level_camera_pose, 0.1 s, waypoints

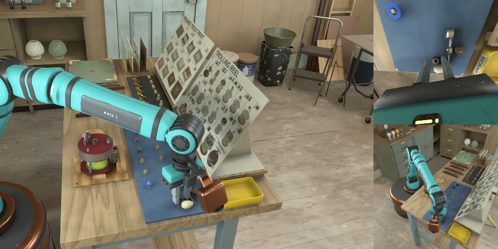R 24 717 716, 0 100 0, 83 0 56, 27. Camera 742, 3 54 84, 100 -6 0
R506679429500600500583500556027

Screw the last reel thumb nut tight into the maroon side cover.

R506682429
